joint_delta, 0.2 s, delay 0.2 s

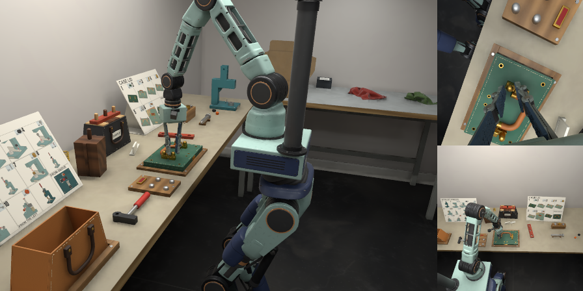R joints 13 34 -3 122 4 25 -152, 418 -112 77, 0 0 -100, 74 67 0, 24. Torso joints 366. Base. Camera -178 1207 638, 27 -90 -35, -95 -30 4

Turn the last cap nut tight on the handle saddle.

R513501512501495499476488 B500500500
